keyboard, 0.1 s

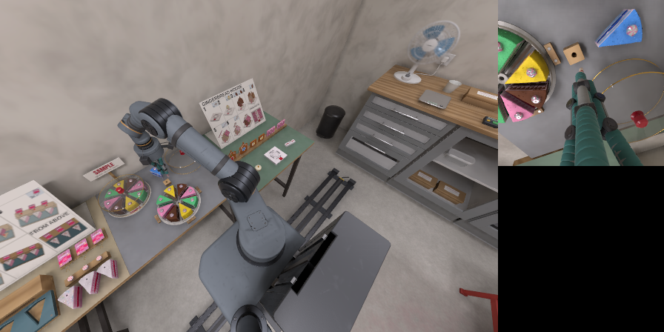R -435 702 491, -1 100 0, -89 -1 45, 5. Base. Camera 799, 0 80 60, 100 0 0

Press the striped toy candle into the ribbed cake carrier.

> x5
